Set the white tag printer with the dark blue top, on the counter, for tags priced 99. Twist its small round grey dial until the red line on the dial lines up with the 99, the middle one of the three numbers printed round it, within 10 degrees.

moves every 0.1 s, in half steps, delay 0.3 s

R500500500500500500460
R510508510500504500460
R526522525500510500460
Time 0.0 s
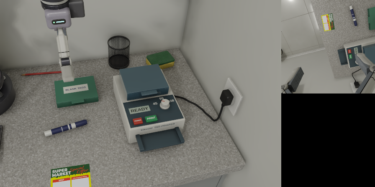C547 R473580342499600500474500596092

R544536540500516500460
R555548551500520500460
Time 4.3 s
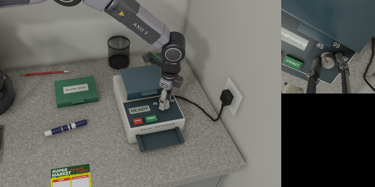C547 R527659393500600500549500587027

R501500502500544500500
R501500502500560500500
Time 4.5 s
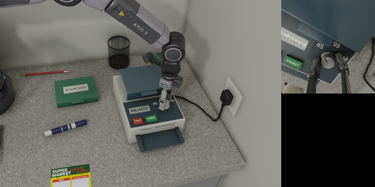C547 R527659393500600500552500586027

R500500500500568500500
R500500500500570500500
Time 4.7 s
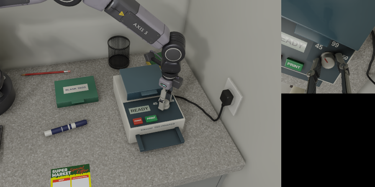C547 R527659393500600500568500573027

R500500500501570502500
R500500500503568500500
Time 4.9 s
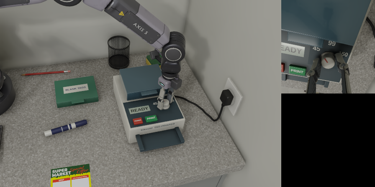C547 R527659393500600500581500559027

R500500500500560500500
R500500500500548500500
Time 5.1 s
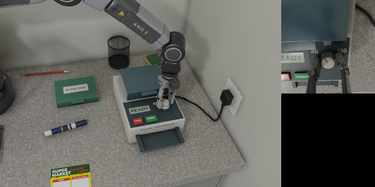C547 R527659393500600500595500531027

R500500500500530500500
R500500500500514500500
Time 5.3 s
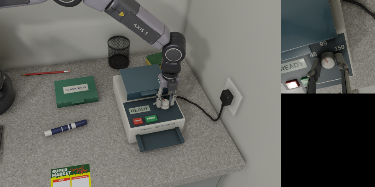C547 R527659393500600500599500515027

hold
hold
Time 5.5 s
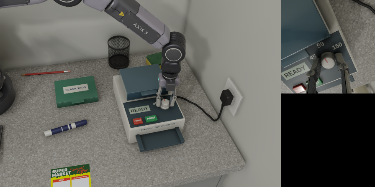C547 R527659393500600500600500502027

R500500500500498500513
hold
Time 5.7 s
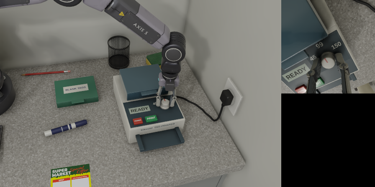C547 R527659393500600500600500500027

R500500500500500500500
hold
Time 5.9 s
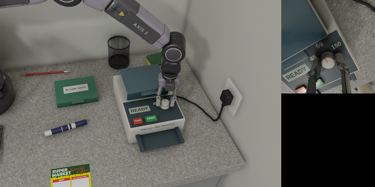C547 R527659393500600500600500501029

hold
hold
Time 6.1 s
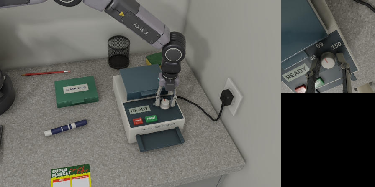C547 R527659393500600500600500501040

R500494500
R500476500
